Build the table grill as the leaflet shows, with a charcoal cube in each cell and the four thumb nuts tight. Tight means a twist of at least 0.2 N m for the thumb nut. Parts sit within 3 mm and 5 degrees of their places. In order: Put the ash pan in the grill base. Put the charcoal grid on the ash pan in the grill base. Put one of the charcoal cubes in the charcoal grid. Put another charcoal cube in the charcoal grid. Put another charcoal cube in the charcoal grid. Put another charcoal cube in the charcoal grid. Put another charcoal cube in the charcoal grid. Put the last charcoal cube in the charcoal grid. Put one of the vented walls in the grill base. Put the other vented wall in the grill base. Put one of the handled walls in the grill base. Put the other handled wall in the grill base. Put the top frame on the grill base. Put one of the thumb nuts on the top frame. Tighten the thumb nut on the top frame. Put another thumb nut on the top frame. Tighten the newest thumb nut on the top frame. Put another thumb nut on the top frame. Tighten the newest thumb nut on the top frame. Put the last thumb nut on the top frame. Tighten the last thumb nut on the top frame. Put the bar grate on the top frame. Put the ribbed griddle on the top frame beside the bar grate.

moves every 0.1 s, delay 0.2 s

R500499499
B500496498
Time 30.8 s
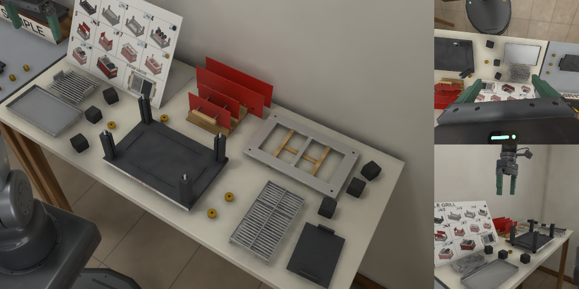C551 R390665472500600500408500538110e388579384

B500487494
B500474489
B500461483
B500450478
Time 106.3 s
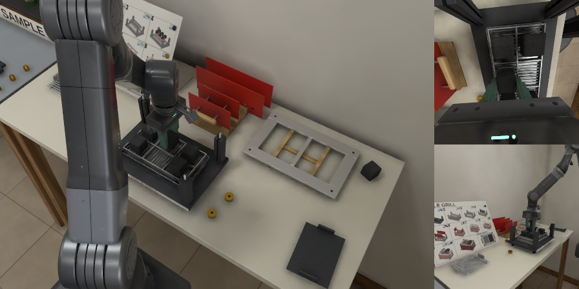C551 R472727435499600500446499416037e453592387

hold
hold
R500500499500501500519
hold
R500500499500500500500
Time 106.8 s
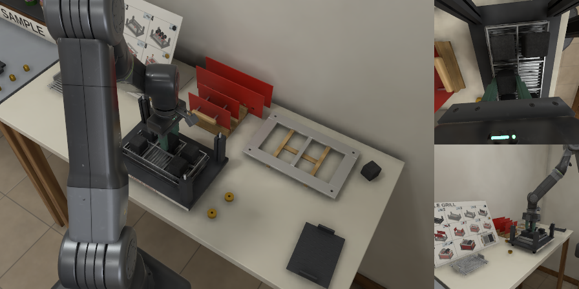C551 R472729435499600500446500416037e453593388

hold
hold
hold
R500493499
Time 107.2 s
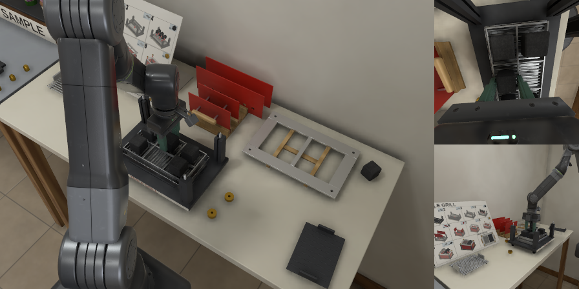C551 R472730435499600500445499416056e453593388

R500482499
R503470499
R507460498
R519462497500501500500
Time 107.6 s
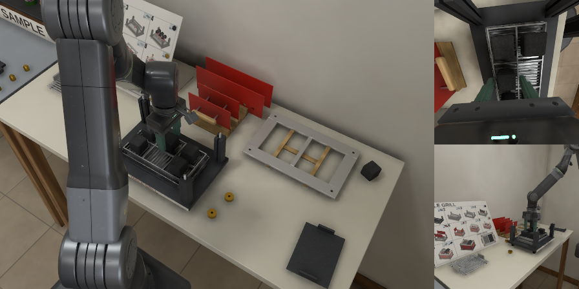C551 R472725435499600500445499416056e453590383

R536472496500503500500
R548482495500504500500
R552487494500504500500
R552490494500504500500
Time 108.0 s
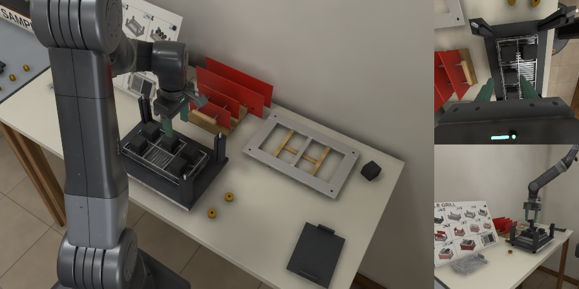C551 R483711434499600500443500418056e458586374

R552492494500504499500
R552495494500504499500
R552499494500504499500
R552504495500504499500
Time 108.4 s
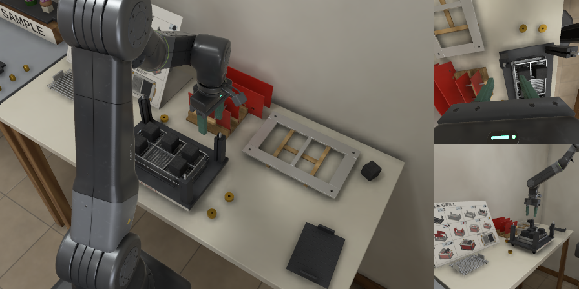C551 R506707432499600500438500421056e468587374

R552509494500504500500
R551512494500504500500
R551513494500504499500
R550513495500504499500
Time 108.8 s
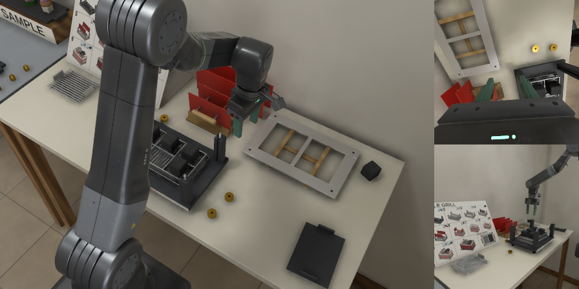C551 R529709429499600500433499425056e481593379

R550513495500504499500
R550513494500504499500
R550513494500504499500
R550513494500504500500
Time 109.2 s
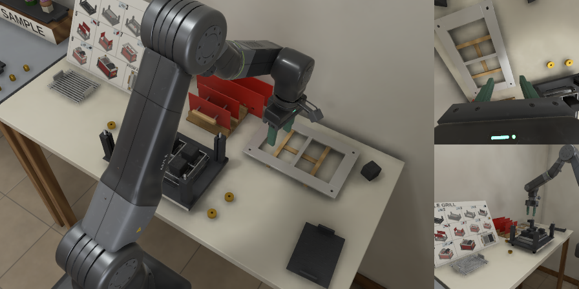C551 R551715427499600500429499430056e495601383

R550514495500504500500
R550514495501504499500
R550513495501504499500
R549512494500504499500
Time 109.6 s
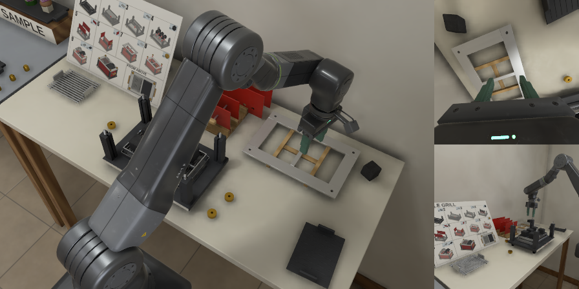C551 R574722425499600500425499434056e510613385

R549513495500504499500
R547513495500503499500
R544512495500503499500
R537509496500503499500
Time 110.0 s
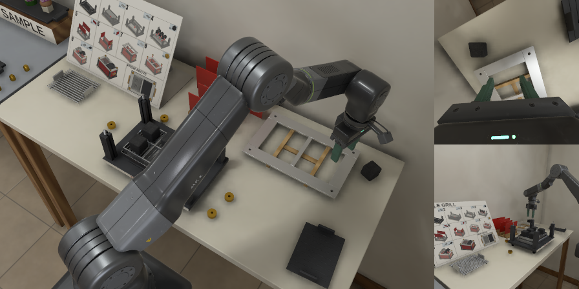C551 R596728423499600500421500439056e524628386

R530507497500503500500
R522505498
R514504499500501499500
R507501499
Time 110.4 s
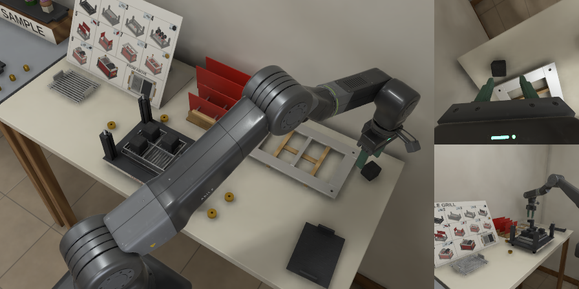C551 R611732421499600500419499442056e532643387

R502500499
hold
hold
hold
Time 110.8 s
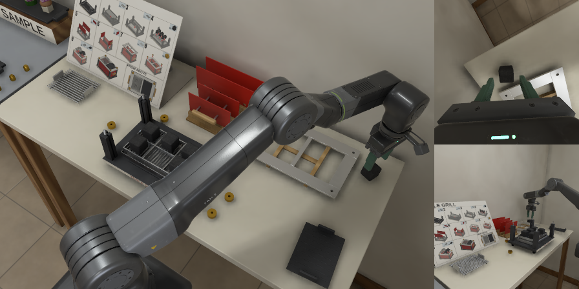C551 R615733421500600500418500442056e533645387

hold
hold
R498498500
R498498501
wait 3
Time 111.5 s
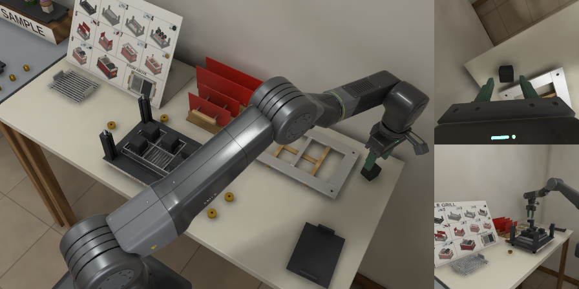C551 R615733422500600500418500442056e533645387

R498505499501501500500
R498511500
R498516500500501500500
R499517500
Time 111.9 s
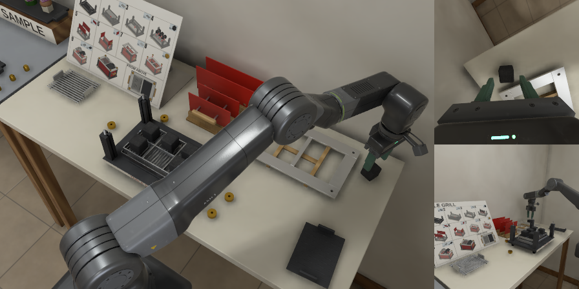C551 R614734422500600500418500443056e533645387

R499516500
R499513500
R499509500
R498506499
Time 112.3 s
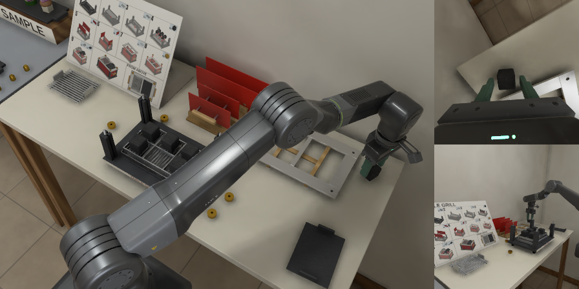C551 R614742422500600500417500444056e535649388

R498503499
hold
hold
hold
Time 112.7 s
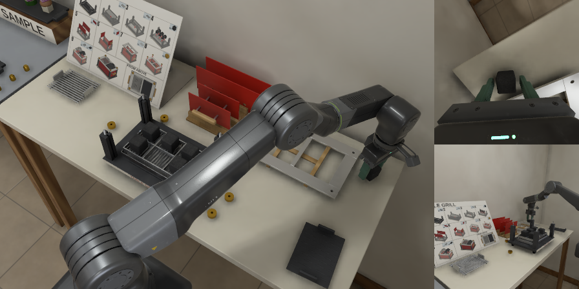C551 R614745422500600500417500444056e535651388

R499498500500500500474
hold
hold
hold
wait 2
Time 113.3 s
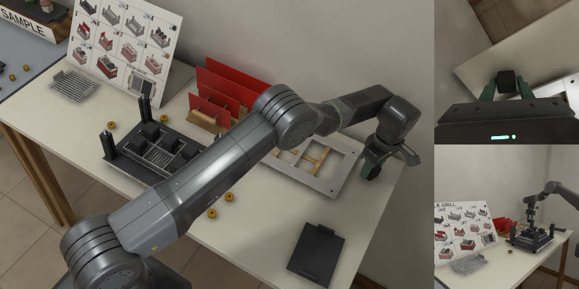C551 R614744422500600500417500444037e535651388

R497493500500501500500
R494482500500501500490
R484473500500503500500
R468471500500507500500
R455474500500510500500
